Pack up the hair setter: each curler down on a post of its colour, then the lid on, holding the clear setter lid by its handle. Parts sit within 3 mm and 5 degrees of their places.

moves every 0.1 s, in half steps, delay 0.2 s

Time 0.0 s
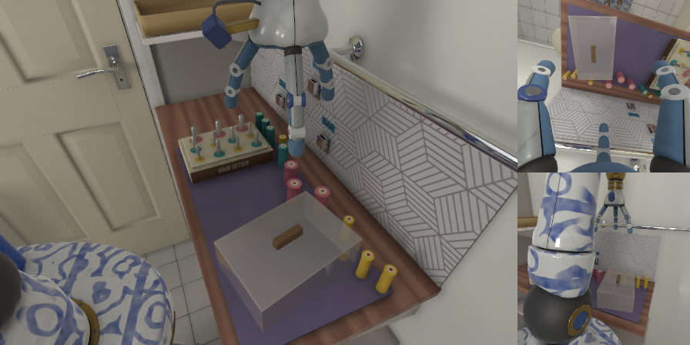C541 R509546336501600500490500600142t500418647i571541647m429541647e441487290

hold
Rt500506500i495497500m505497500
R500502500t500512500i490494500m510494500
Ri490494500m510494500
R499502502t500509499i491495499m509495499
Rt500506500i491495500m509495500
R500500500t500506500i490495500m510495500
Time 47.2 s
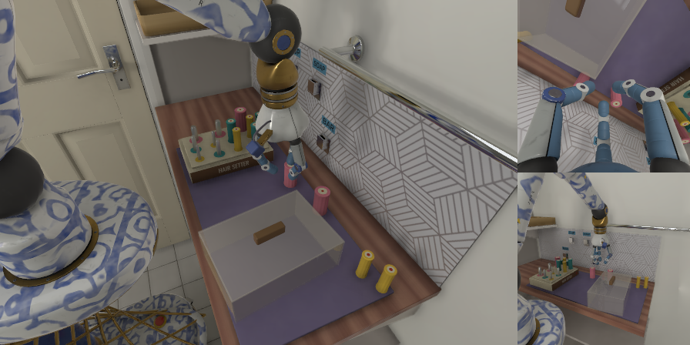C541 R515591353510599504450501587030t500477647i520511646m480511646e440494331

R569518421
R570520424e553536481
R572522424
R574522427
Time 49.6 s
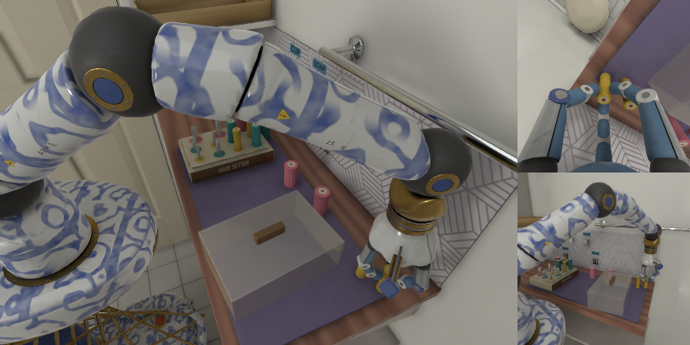C541 R553611313510599504450502587017t500484646i515508646m485509646e470522316

R498456499i485492492
R495426503
R489408510499500502500m513491493
R468410527
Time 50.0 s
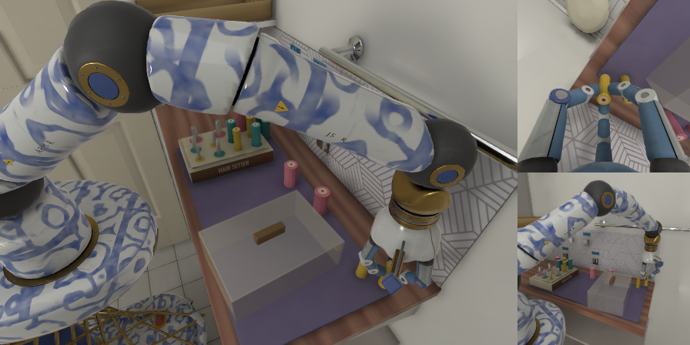C541 R553605313510599504450502587015t500485646i514507646m487508645e468519317

R445428543497500503500
R431446556
R425462565
R421474570501500504500
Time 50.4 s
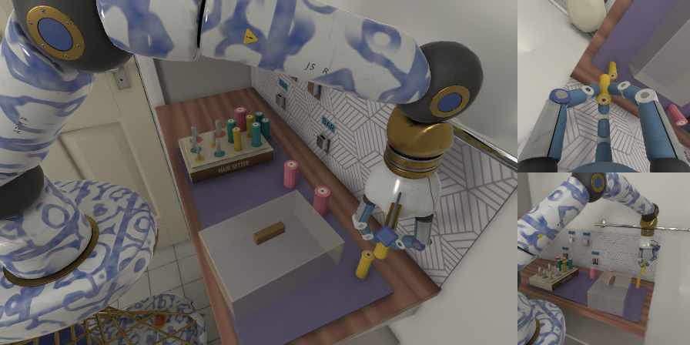C541 R546589318509600503450502587015t500485646i514508646m486508646e461510320

R419480571
R423486572499500504500
R422488574
R423492579499500504500
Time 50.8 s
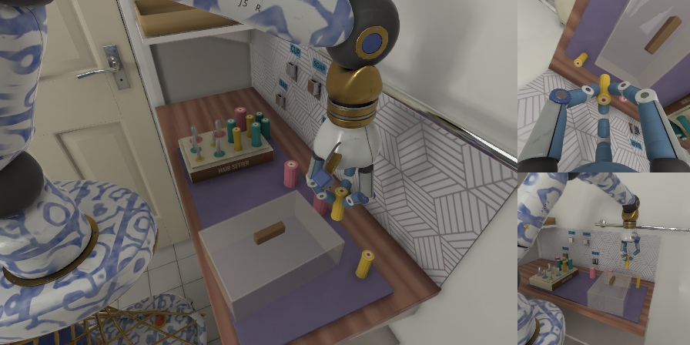C541 R530582333508600502451502587015t500485646i514508646m486508646e447498326

R425496577
R425498579501500504500
R425498579501500504500
R429498580499500504500
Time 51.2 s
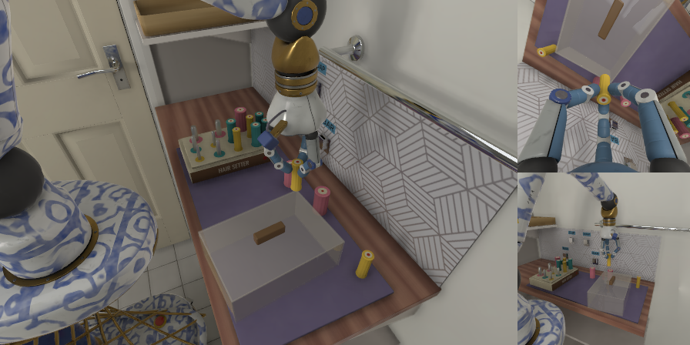C541 R514581350507600501451502587015t500485646i514508646m486508646e435491331

R431500581
R430504583499500504500
R432504583
R434506584501500504500
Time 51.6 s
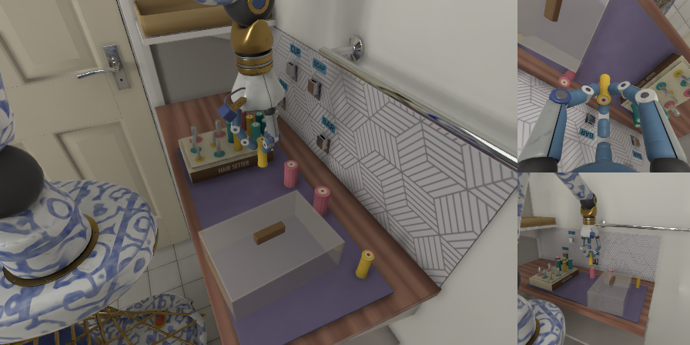C541 R498581367505600501451502587015t500485646i514508646m486508646e426488335

R436506584
R438508585
R439510587499500504500
R439512589m513490492
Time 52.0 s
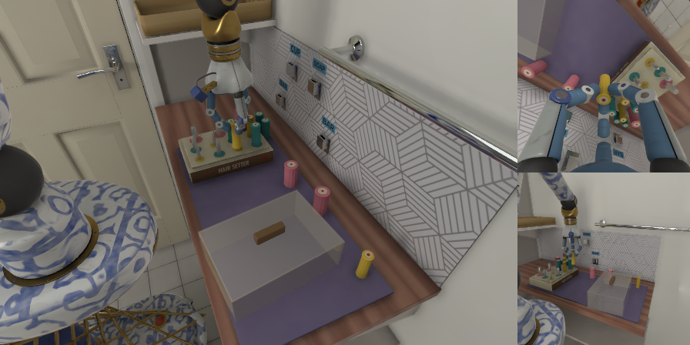C541 R484582386503600501451501587015t500485646i514508646m486508646e423488339

R444512586
R457512569501500502500
R472510549
R487506524
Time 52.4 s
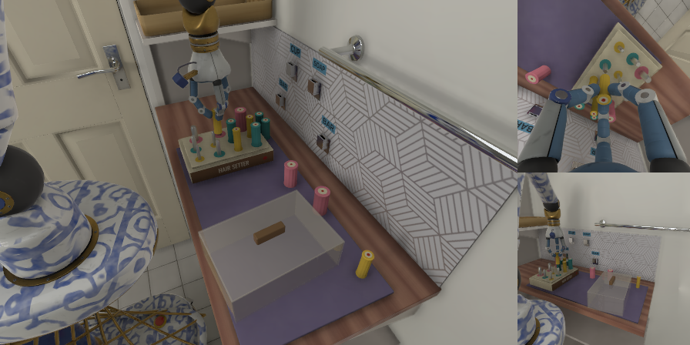C541 R470585407502600500451501587015t500485646i514508646m486507646e426491347

hold
R500498500
hold
hold
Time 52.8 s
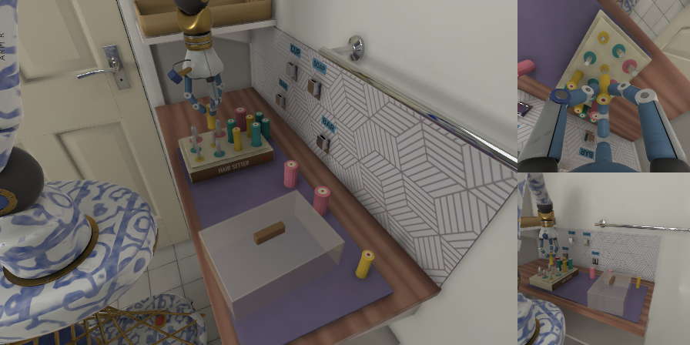C541 R467586412501600500451501587015t500485646i514508646m486507646e427491349

hold
R499508498
R497518495501500498500
R499522498
R498524499
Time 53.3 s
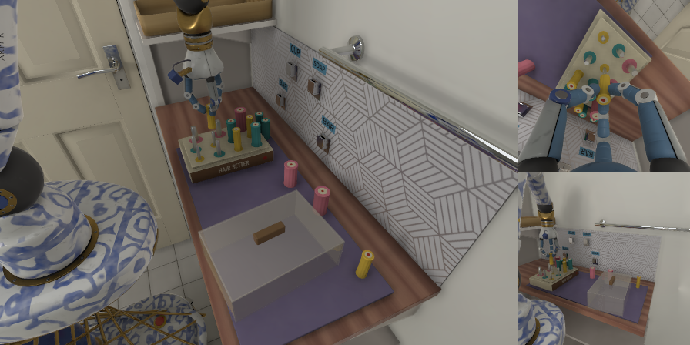C541 R467586412501600500451500587015t500485646i514508646m486507646e427491349

R500530500
R499532498
R499532498
R498530499
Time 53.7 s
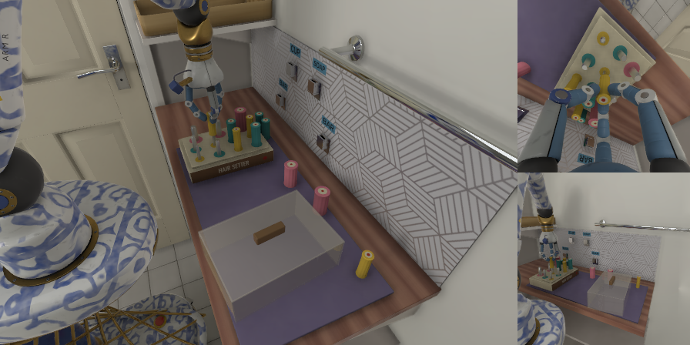C541 R467592412502600500451501587015t500485646i513508646m486507646e429492350

R498524499
R498518499t500509496i489494494m510493495
R498512499t500503498i496498498m504498498
R500506500t500499500i501500500m499500500
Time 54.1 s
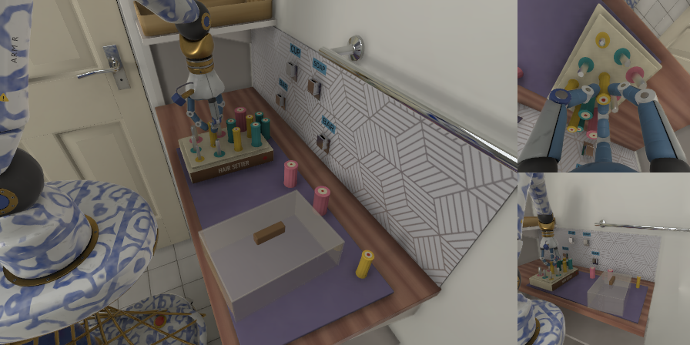C541 R467599411502600500451501587015t500485646i513508646m486507646e431494352

Rt500499500i501501500m499501500
Rt500498500i501501500m499501500
Rt500498500i502501500m498501500
Rt500496500i503502500m496502500
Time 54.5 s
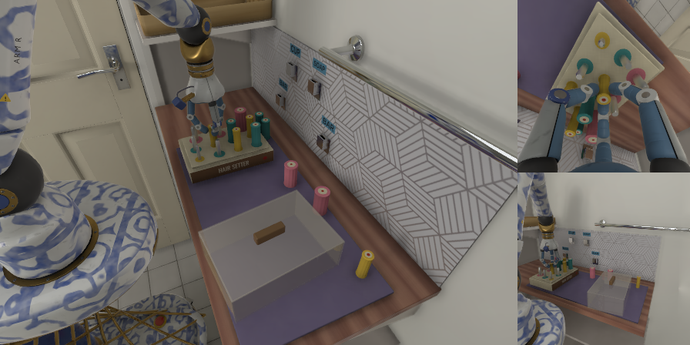C541 R467600411502600500451501587020t500482646i516509646m484509646e431494352

hold
Rt500497500m498501500
R498490499t500498500i502501500m499501500
R498472499t500498500
R509450490499500498500
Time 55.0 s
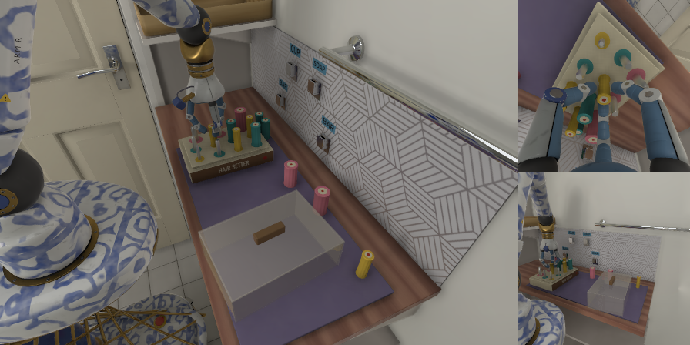C541 R467600411502600500451501587027t500479646i518511646m481510646e431494352

R522436473499502498500t500498500i501501500m499501500
R539446457499506498500t500493500i506504500m494504500
R558474445499506498500m494504501
R573498445499506498500
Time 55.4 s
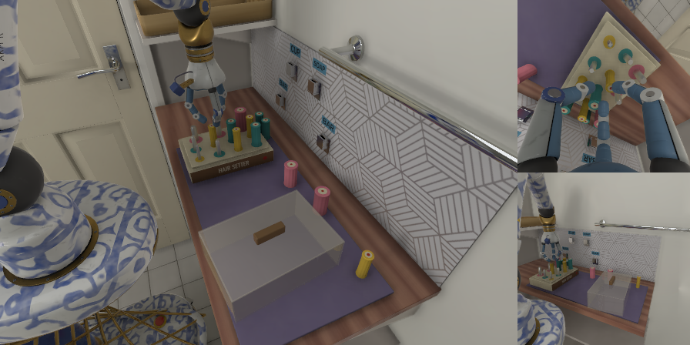C541 R471588406504600500452502588031t500476646i520512646m479512646e427490347

R578512448499506496500
R579520453497506495500
R582526458497506495500
R582528464499506496500
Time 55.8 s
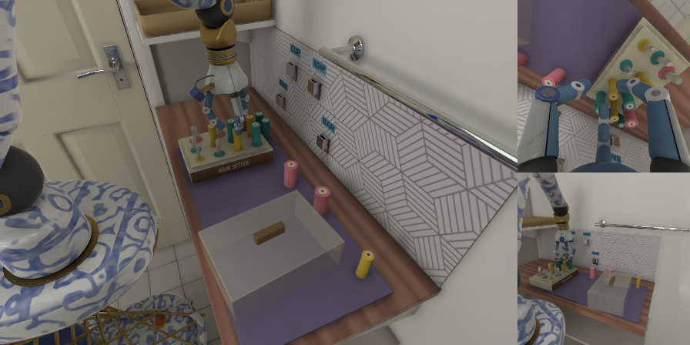C541 R487590394506600498456504590042t500471646i525515646m475515647e432492344

R584530466499504496500
R584534471499504496500
R584536473497506495500
R569534481497506495500
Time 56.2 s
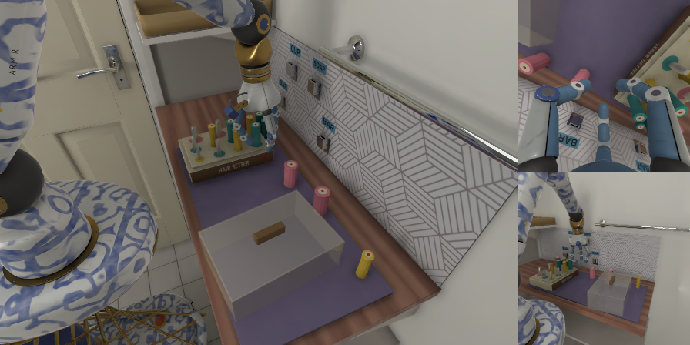C541 R503596388507600497459506591042t500471646i525515646m475515647e440496345

R548528490499504496500e527522514
R526518495
R509506498501502498500
hold
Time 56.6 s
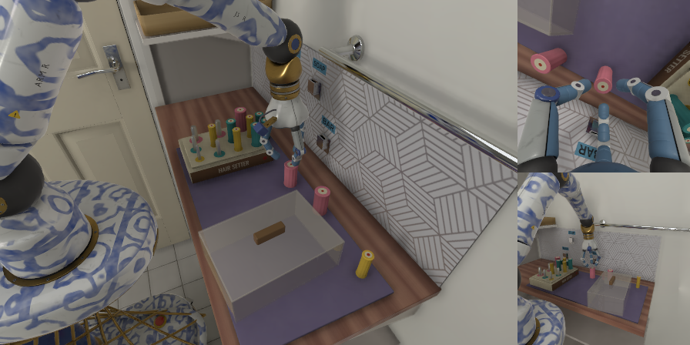C541 R516602384509599496462508592042t500471646i525515646m475515647e450502347

R500500500501500498500
hold
hold
R498506499
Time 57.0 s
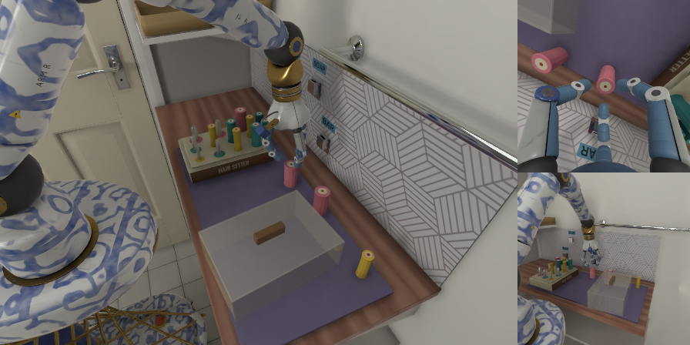C541 R517603383510599496463508593042t500471646i525515646m475515647e450503347

R500516500
R500528500
R500540500m501500500
R500536500t500504501i497498501m505497500
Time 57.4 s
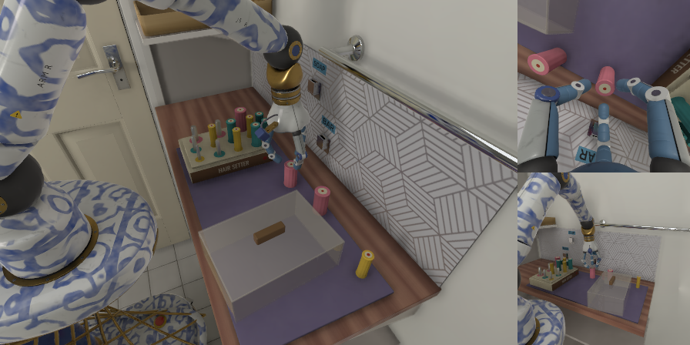C541 R517606383510599496463508593042t500471646i525515646m475515647e451504348

R500522500
Rt500504500i496498500m505497500
Rt500506500i495497500m504498500
Rt500504499i496497499m503498499
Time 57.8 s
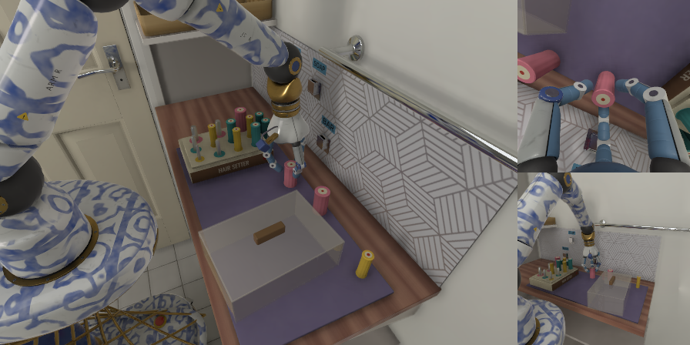C541 R517612384510599496463508593036t500474647i523514647m478512647e453506349

R500500500t500507497i491495496m509495496
Rt500511495i486492493m514491493
R500488500t500512495i485491492m515491492
R500470500m515491492
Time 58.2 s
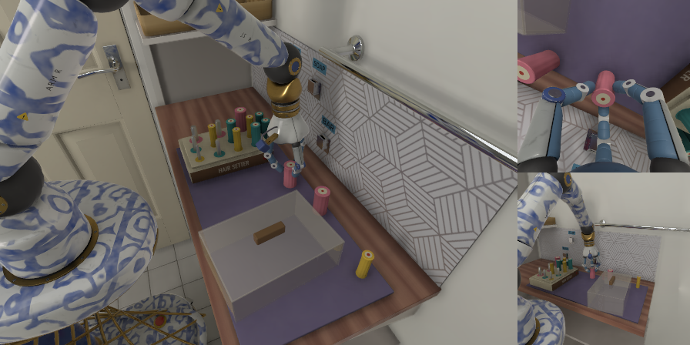C541 R517612384510599496463508593029t500478646i520512646m481511646e453506349

R493446504t500512495i485491492
R482424514
R466418526
R455424538
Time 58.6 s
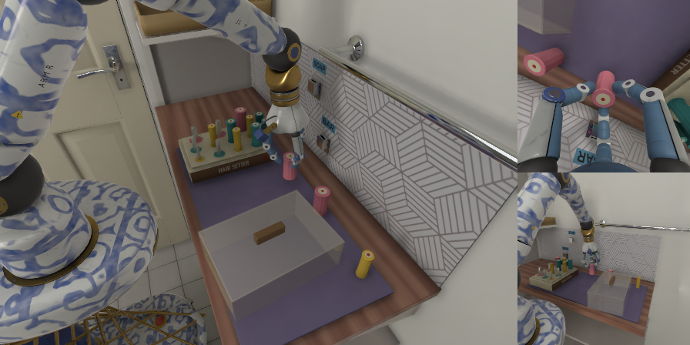C541 R515601385511599496463508593027t500478646i519511646m482510646e448502347

R444436547
R438446552
R434456555
R431464556
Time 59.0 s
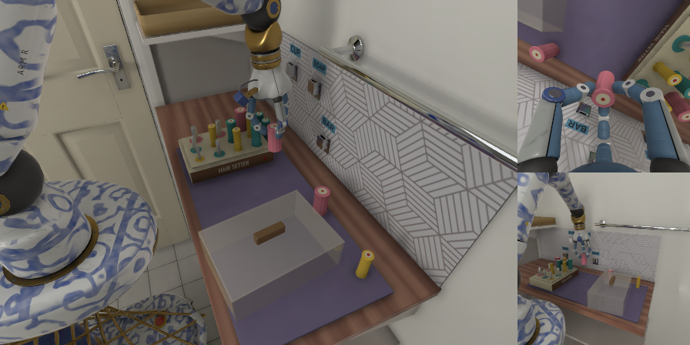C541 R504587395511599496463508593027t500478646i519511646m482510646e439496348

R429472557
R426478561
R426486561
R426492561
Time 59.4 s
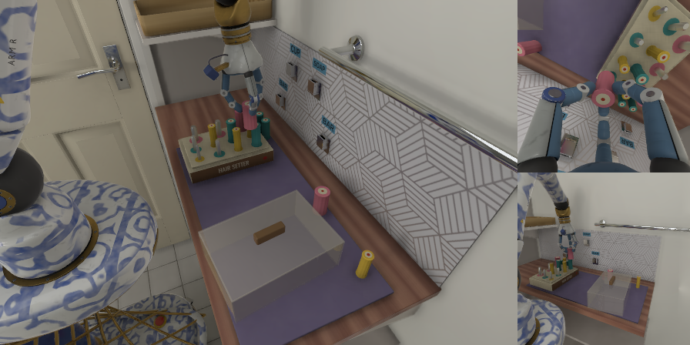C541 R488580407511599496463508593027t500478646i519511646m482510646e432493351

R426504561
R426516559
R442526547
R466532528
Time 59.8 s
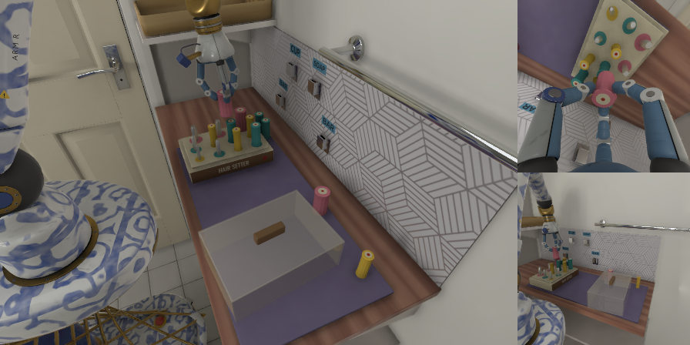C541 R474580419511599496463508593027t500478646i519511646m482510646e429493354

R484524512
R497510503
hold
hold
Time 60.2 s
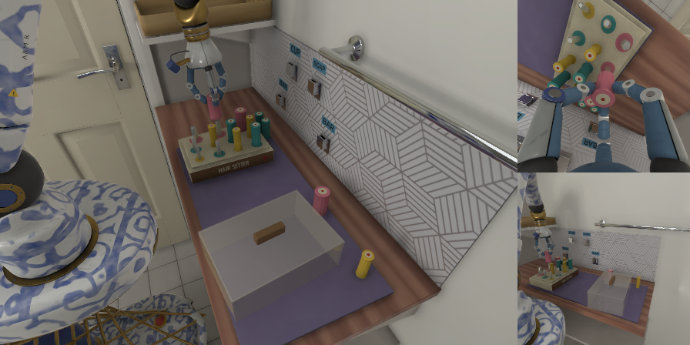C541 R468586425511599496463508593027t500478646i519511646m482510646e429495359

R500500500
R500508500
R502516499
R502522499
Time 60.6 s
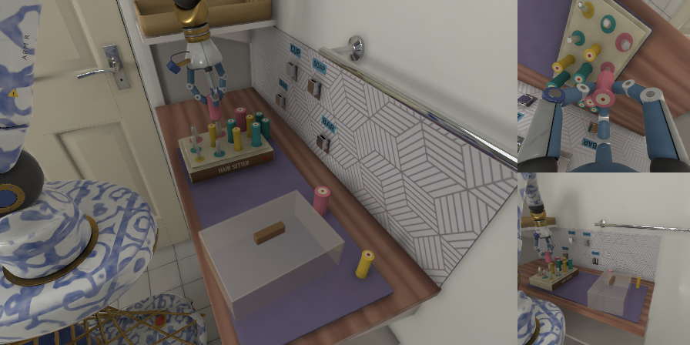C541 R468587425511599496463508593027t500478646i519511646m482510646e429495359

R502524501
R500528500
R500532500
R500532500
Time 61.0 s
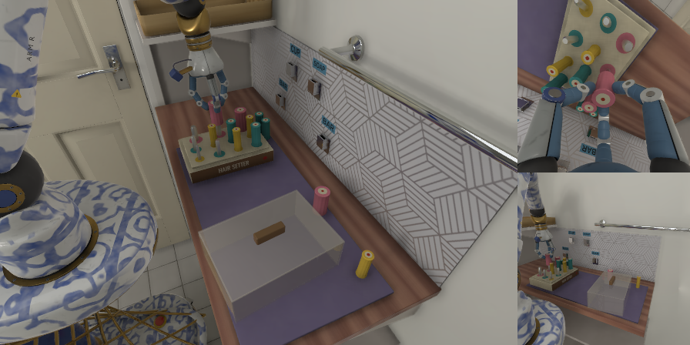C541 R468591425510599496463508593027t500478646i519511646m482510646e430496360

R500530500
R501524498
R501518498t500509496i489494495m511493495
R500512500t500503499i496498499m504498499
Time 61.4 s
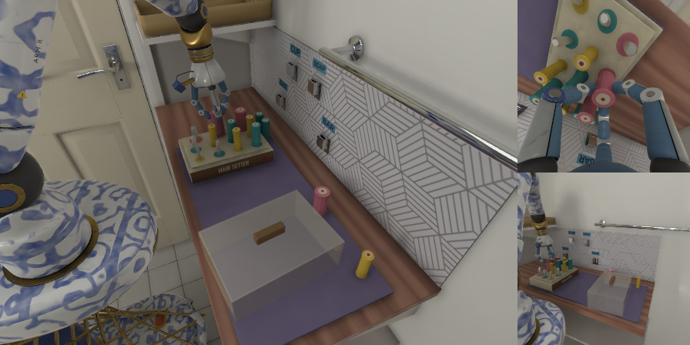C541 R469599425511599496463508593027t500478646i519511646m482510646e432498362

R500506500t500499500i501500500m499500500
Rt500499500i501500500m499501500
Rt500498500i502501500m499501500
Rt500498500i502501500m499501500
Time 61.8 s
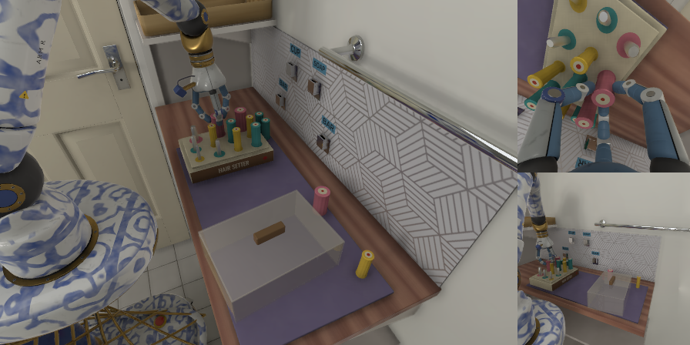C541 R469600425511599496463507593031t500476646i521512646m480511646e433499363

Rt500495500i504502500m495503500
Ri504502500
hold
R500498500
R500482500t500499500
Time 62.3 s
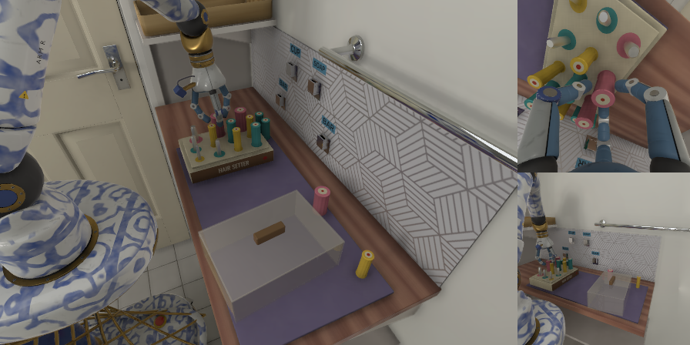C541 R469600425511599496463508593041t500471646i524514646m476514646e433499363

R500462500500502500500
R504438499501506504500
R514424502502510507500t500502500i498499500m502499500
R539438508504512509500m503498499
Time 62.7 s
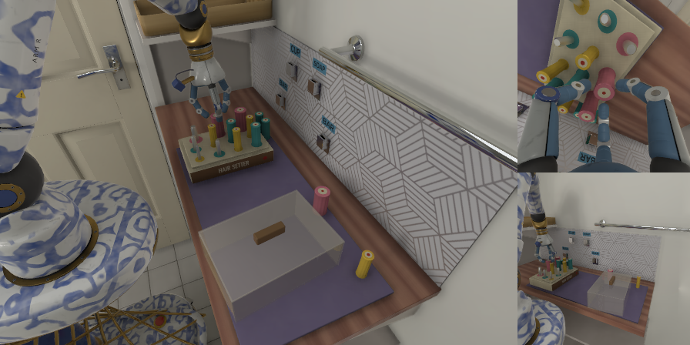C541 R469593425509599496465507593042t500471646i525514646m475514646e431497361

R563464519504514509500t500506498i492496497m508495497
R580496526504514509500t500501500i499500500m501500500
R583520529504512509500t500505499i494497498m506497498
R582536526504512509500t500499501i502501502m497502502
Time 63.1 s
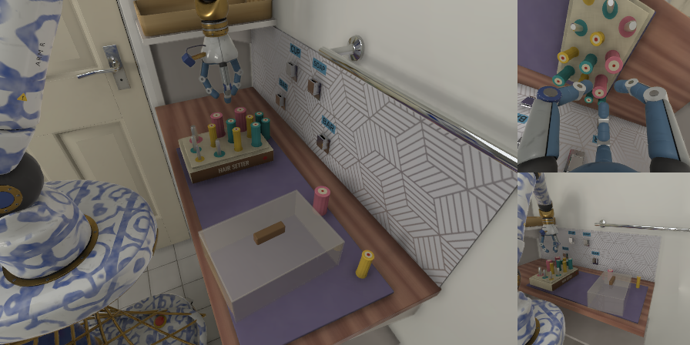C541 R480584428502600498474502597032t500475645i520512645m480511645e438501362

R578546525504514509500t500502500i497498500m503498500
R568556524504514507500t500498501i503501502m497502502
R558564522504512507500m498501501
R538556512505512505500
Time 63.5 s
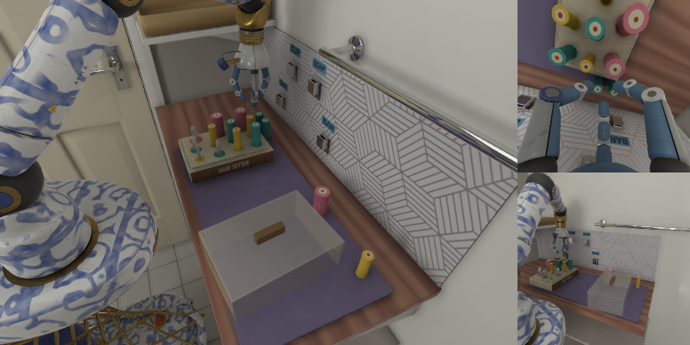C541 R497593434495600501483499599031t500476646i520512646m480511646e451516370

R519544505505510505500
R506522502
hold
hold
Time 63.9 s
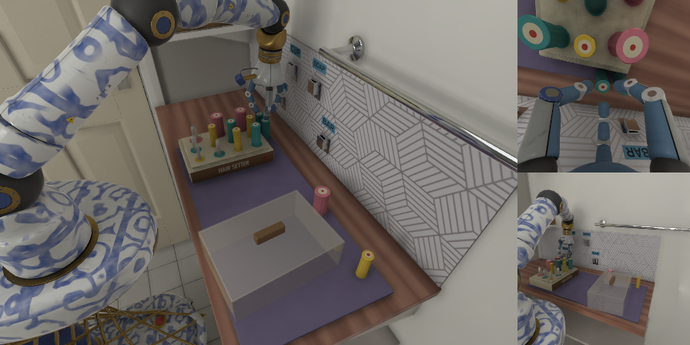C541 R502603436491600503490496599035t500474646i522513647m478513647e456524373

hold
R502510501
R504522501
R502534501
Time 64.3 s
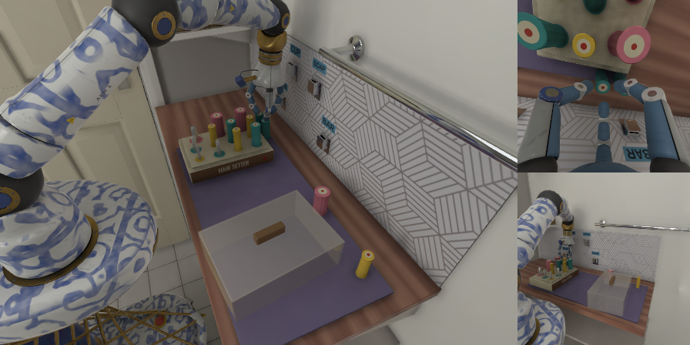C541 R502604436491600504490495599035t500474646i522513647m478513647e457524373

R500540500t500502500i497498500m503498500
R498530499t500505500i495497500m504497500
R498514499m505497500
R499506498t500505500i495497500m505497500
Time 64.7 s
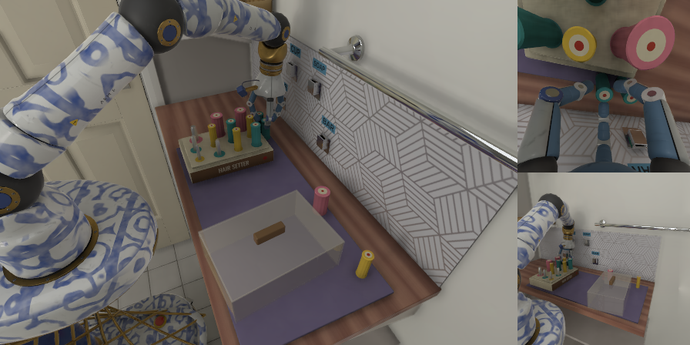C541 R503611436491600504490495599033t500475646i521512647m479512647e458526373

Rt500502500i499499499m502499499
Rt500503499i495497498m505498498
Rt500507496i489494494m510494494
R500496500t500512494i483491491m516491491
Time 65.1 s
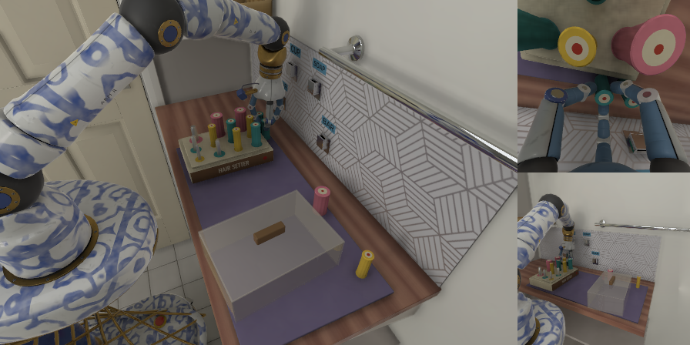C541 R502612436491600504490495599024t500480647i518509647m483510646e458527373

R500478500
R500456500
R498426499499496498500
R493406496499490496500
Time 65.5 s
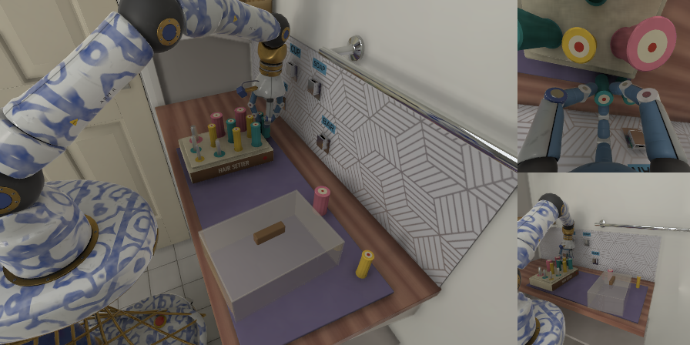C541 R503609436491600504490495599021t500481645i516508646m484509645e458526373

R477400484499488496500
R461406467499488498500
R448420455499490498500
R438434444499490498500
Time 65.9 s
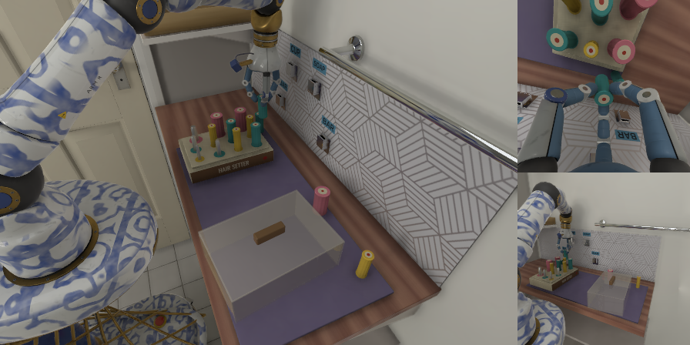C541 R498587432494600503482496598021t500481645i516508646m484509645e451514368

R430448436499490498500
R427460431497488497500
R429474425497488497500
R432492422499490498500i485493492m514492493
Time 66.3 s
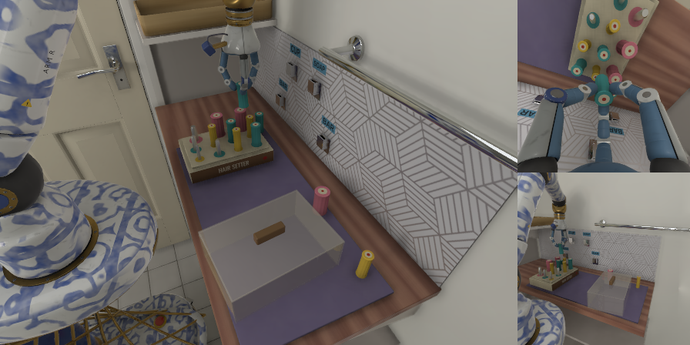C541 R483575419497600502474497597021t500481645i516508646m484509645e437497355

R442522422499490498500
R456550432497490497500
R476558458496490499500
R491548481498492499500
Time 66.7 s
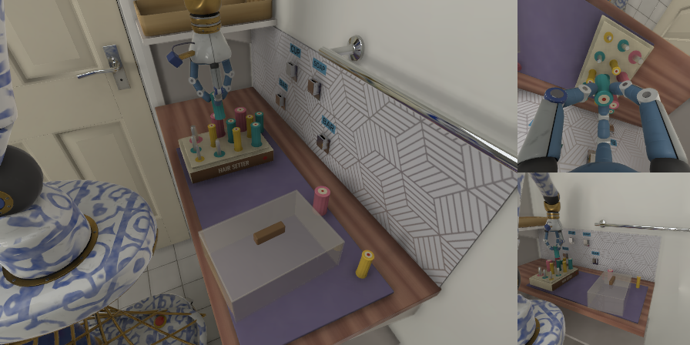C541 R471579404500600501467499594021t500481645i516509646m484509646e423489344

R500526494
R501510498
hold
hold
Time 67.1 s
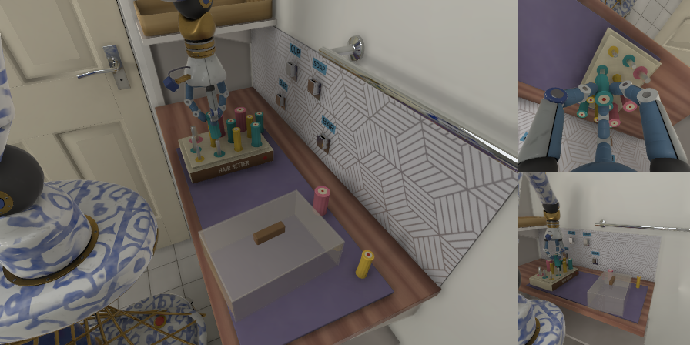C541 R470586401500600500463500593021t500481645i516509646m484509646e424489344

R502508501499498502500
R504516501501500504500
R504522501501500504500
R500524500
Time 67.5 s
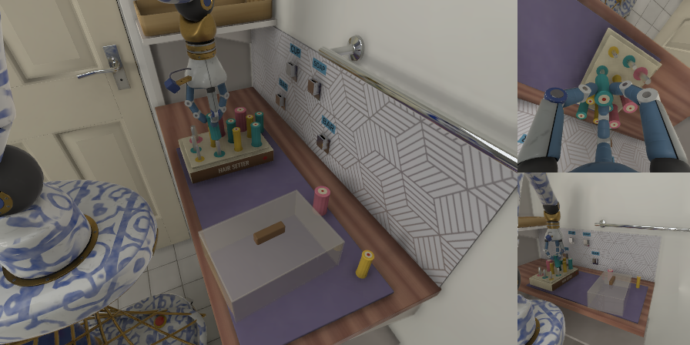C541 R470588401499600500463499593021t500481645i516509646m484509646e425489344

R500528500
R502532499
R502534499
R501530498
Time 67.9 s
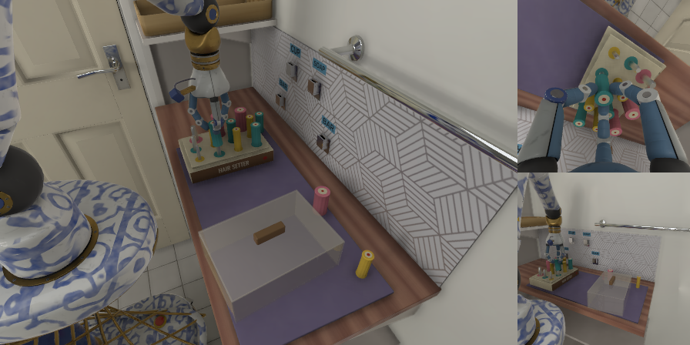C541 R471594401498600500463499593021t500481645i516509646m484509646e429491346

R500522500
R500518500t500508497i489495495m510493495
R500514500t500503499i496498499m504498499
R501506498t500499500i501500500m500501500
